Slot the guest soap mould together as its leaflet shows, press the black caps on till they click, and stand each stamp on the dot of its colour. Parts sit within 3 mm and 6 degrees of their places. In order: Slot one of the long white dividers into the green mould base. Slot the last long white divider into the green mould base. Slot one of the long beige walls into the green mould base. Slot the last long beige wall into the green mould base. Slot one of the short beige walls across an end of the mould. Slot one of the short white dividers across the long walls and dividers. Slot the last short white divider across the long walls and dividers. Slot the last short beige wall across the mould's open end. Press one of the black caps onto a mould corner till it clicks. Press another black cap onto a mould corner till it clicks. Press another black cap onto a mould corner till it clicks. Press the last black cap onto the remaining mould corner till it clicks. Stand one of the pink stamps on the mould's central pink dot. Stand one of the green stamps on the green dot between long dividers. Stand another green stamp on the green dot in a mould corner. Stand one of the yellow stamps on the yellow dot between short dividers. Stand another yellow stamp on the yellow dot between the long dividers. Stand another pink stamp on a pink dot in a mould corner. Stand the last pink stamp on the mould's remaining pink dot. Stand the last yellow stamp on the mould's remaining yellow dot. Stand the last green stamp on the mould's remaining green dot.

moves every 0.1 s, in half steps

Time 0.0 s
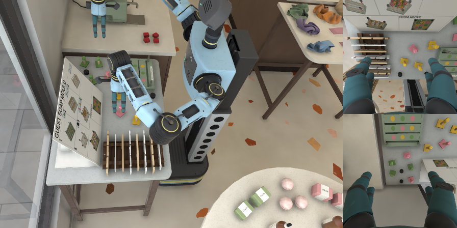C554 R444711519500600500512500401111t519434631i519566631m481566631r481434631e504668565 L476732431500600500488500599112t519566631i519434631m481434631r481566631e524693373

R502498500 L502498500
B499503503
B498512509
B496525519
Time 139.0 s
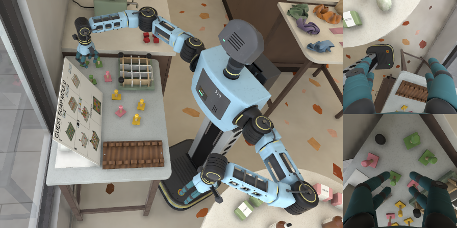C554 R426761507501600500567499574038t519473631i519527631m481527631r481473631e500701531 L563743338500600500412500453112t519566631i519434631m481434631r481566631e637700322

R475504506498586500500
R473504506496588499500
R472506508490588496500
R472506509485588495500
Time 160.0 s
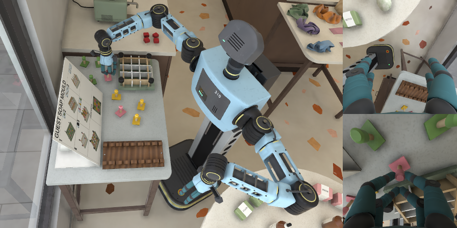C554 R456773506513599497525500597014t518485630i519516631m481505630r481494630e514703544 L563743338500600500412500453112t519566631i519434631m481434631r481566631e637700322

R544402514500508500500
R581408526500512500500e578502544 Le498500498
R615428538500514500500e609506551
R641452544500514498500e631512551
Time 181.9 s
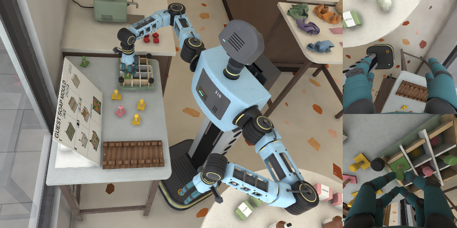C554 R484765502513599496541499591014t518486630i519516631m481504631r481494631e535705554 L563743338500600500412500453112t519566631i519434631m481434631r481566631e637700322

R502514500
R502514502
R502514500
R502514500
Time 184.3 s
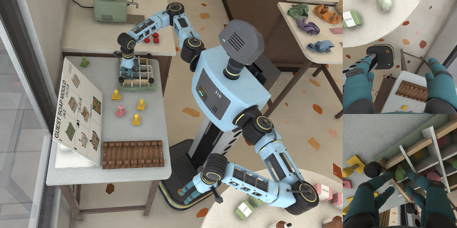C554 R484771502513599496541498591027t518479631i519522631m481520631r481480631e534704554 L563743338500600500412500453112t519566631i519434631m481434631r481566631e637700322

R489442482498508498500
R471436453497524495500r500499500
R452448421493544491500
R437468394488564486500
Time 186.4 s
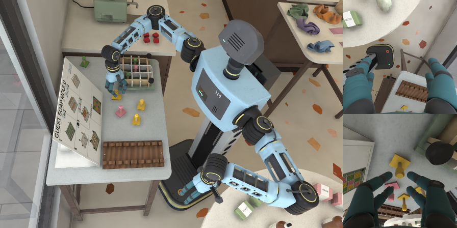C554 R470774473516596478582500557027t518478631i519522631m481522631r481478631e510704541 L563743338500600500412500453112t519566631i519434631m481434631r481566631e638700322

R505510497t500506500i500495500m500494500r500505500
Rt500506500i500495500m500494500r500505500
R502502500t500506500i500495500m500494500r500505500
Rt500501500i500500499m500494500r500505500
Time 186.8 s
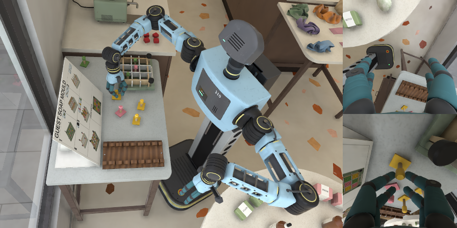C554 R470776472516596478582500557016t518485632i519517631m481514631r481484631e510704541 L563743338500600500412500453112t519566631i519434631m481434631r481566631e638700322

Ri500500499m500494500r500505500
Rm500494500r500505500
Rt500500499m500494500r500505500
Ri500500501m500495500r500505500
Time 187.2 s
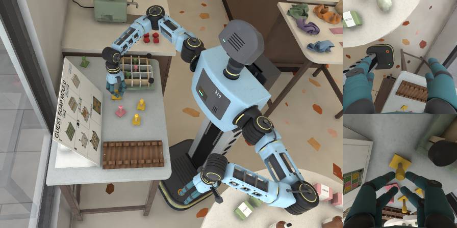C554 R470776472516596478582500557018t518484632i519518631m481508632r481490631e510704541 L563743338500600500412500453112t519566631i519434631m481434631r481566631e638700322

Rr500505500
Rt500503499i500498499m500496498r500503498
Rt500508497i500490496m500489494r500510495
Rt500512495i500483493m500483490r500516491
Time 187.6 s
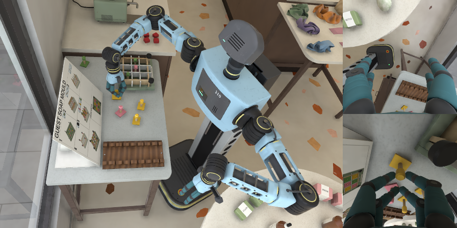C554 R470776472516596478582500557016t518485631i519518631m481505631r481492631e510704541 L563743338500600500412500453112t519566631i519434631m481434631r481566631e638700322

Rt500512495i500481492m500481489r500518490
Rm500482490
hold
R502486500
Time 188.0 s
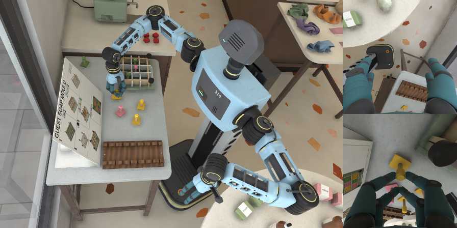C554 R470776472516596478582500557014t518487630i519517630m481504630r481493630e510704541 L563743338500600500412500453112t519566631i519434631m481434631r481566631e638700322

R502468502
R499440506500510500500
R496416512500528500500
R490404525500548500500
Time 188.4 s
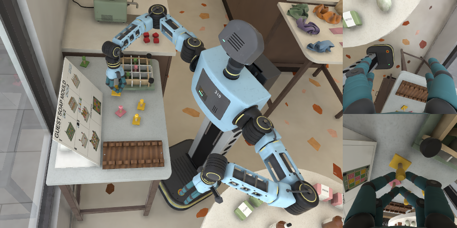C554 R469766473513596476586500550014t518487630i519517630m481504630r481493630e512703542 L563743338500600500412500453112t519566631i519434631m481434631r481566631e638700322

R481406543500568500500
R471422562500580500500
R462446579498586498500e552510531 Le498500498
R463468589498586498500
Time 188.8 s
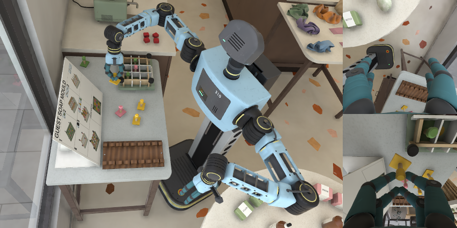C554 R464754483502596472600500508014t518487630i519517630m481504630r481493630e520703548 L564743338500600500412500453112t519566631i519434631m481434631r481566631e638700322

R470486596500586500500
R490494598500588500500
R514498598500588500500e588514531
R541500596500588500500e605514530
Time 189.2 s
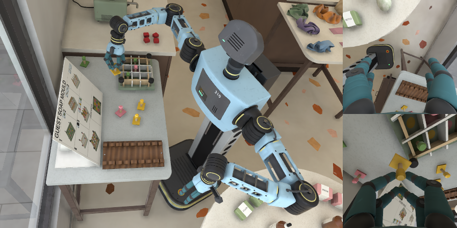C554 R462753499489596474591500460014t518487630i519517630m481504630r481493630e531705553 L563743338500600500412500453112t519566631i519434631m481434631r481566631e637700322

R559502593502586500500e617516526
R567510584502578500500e613514515
R565524574500566498500e604514507
R550534555500546498500
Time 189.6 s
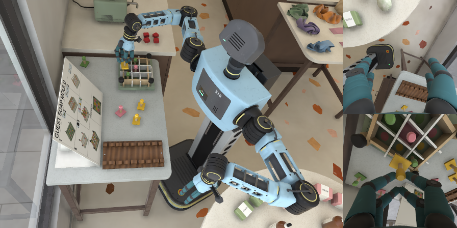C554 R472755513479596481566500425014t518487630i519517630m481504630r481493630e550708556 L564743338500600500412500453112t519566631i519434631m481434631r481566631e637700322

R531540534500526498500
R514532514
R506520503
hold
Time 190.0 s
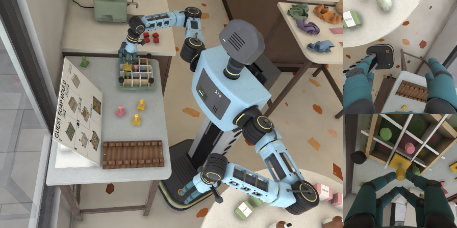C554 R474760516478596483560500420014t518487630i519517630m481504630r481493630e557708556 L563743338500600500412500453112t519566631i519434631m481434631r481566631e637700322

hold
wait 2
R502502502500498500500
R500506502500496498500
R500510502499494496500
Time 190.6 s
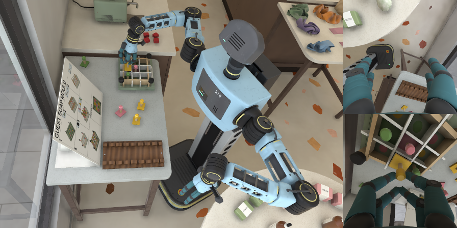C554 R475761516478596483561500421014t518487630i519517630m481504630r481493630e556708556 L564743338500600500412500453112t519566631i519434631m481434631r481566631e637700322

R500512502
R500512502
R500512500
R502512500
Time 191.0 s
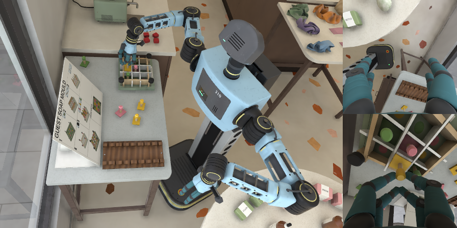C554 R474763516481596482562498422014t518487630i519517630m481504630r481493630e555708556 L563743338500600500412500453112t519566631i519434631m481434631r481566631e637700322

R502512500
R502514500
R502514500
R502514500
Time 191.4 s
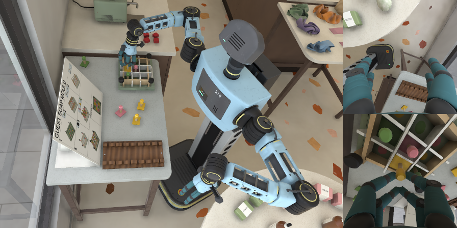C554 R474765516480596482562498422014t518487630i519517630m481504630r481493630e555708556 L563743338500600500412500453112t519566631i519434631m481434631r481566631e637700322

R502514500
R502512500
R502512500
R502514500
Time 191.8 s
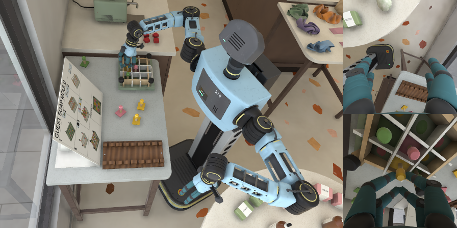C554 R474768516480596482562498422014t518487630i519517630m481504630r481493630e555708556 L563743338500600500412500453112t519566631i519434631m481434631r481566631e637700322

R502514500
R502514502
R502512502
R502512500e502506500
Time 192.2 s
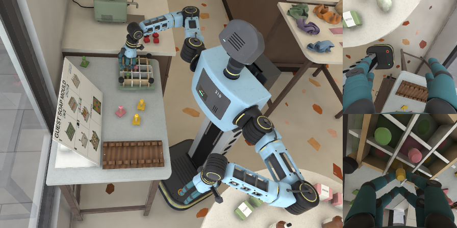C554 R474770516480596482562498422014t518487630i519517630m481504630r481493630e555707556 L563743338500600500412500453112t519566631i519434631m481434631r481566631e637700322

R502508500
hold
hold
R502502500
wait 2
R502500500t500505498i500491497m500491496r500509496
Rt501500500i500501500m500499500r500499500
Rt500498500i500502500m500502500r500498500
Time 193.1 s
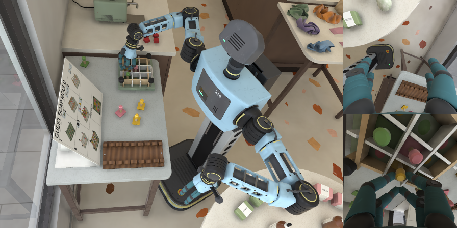C554 R474771516480596482562498422016t519486630i519518631m481505631r481492631e555708556 L564743338500600500412500453112t519566631i519434631m481434631r481566631e637700322

Rt500496500i500504500m500504500r500496500
Rt500493500i500506500m500512500r500490500
R502498500t500492501i500506500m500514500r500490500
Rt500497501i500502500r500491500
